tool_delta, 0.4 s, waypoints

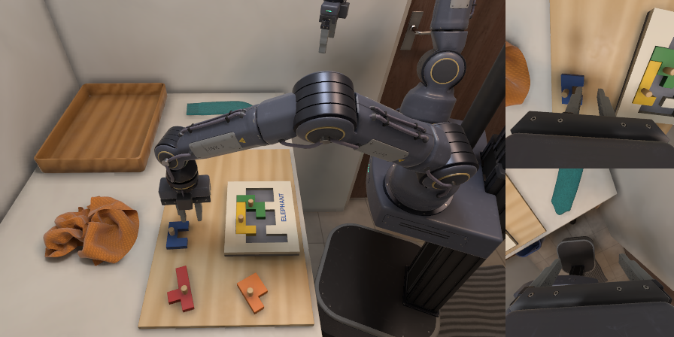R 231 440 1016, 0 100 0, 37 0 93, 110. L -151 666 514, 1 100 0, 100 -1 8, 28. Base. Camera 735, 0 70 72, 100 0 0

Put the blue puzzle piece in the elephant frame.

R500500500 L483447505501500492500 B500500500
